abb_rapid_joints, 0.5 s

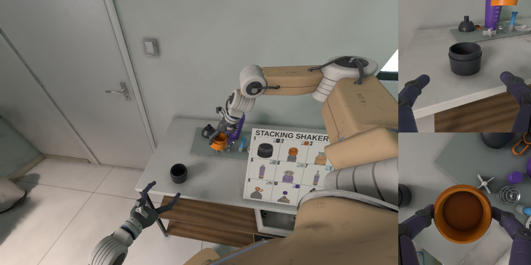R joints 116 59 -116 111 -69 -2 -126, 431 -379 156, 30 3 -95, -5 -100 -5, 74, tips 0 -48 146, 0 42 146. L joints 1 -4 -22 92 -35 -19 89, 398 -77 50, 53 -82 -24, -84 -54 0, 104, tips 0 61 146, 0 -60 147. Torso joints 515. Base. Head -33 39. Camera 92 -48 576, 65 -42 -63, -54 -84 0
T_ROB_R: MoveAbsJ [116.2,58.9,-115.6,110.8,-69.4,-2.0,-125.8], vmax, fine, tool0;
T_ROB_R: g_MoveTo 73.6;
T_ROB_R: Set_thumb [0.0,-47.9,145.9];
T_ROB_R: Set_index [0.0,42.4,146.4];
T_ROB_L: MoveAbsJ [0.7,-3.9,-21.8,92.3,-35.1,-18.8,88.8], vmax, fine, tool0;
T_ROB_L: g_MoveTo 104.1;
T_ROB_L: Set_thumb [0.0,60.7,146.1];
T_ROB_L: Set_index [0.0,-60.0,146.9];
Set_torso [515.1];
Set_base [0.0,0.0,0.0];
Set_head [-32.5,38.9];

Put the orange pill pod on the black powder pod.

T_ROB_R: MoveAbsJ [111.0,41.5,-114.0,114.1,-64.6,-6.0,-117.6], vmax, fine, tool0;
T_ROB_R: g_MoveTo 59.0;
T_ROB_R: Set_thumb [0.0,-21.1,142.1];
T_ROB_R: Set_index [0.0,5.8,137.4];
T_ROB_L: MoveAbsJ [0.7,-3.9,-21.9,92.4,-35.1,-18.9,88.8], vmax, fine, tool0;
T_ROB_L: g_MoveTo 104.4;
T_ROB_L: Set_thumb [0.0,60.8,146.1];
T_ROB_L: Set_index [0.0,-60.3,146.9];
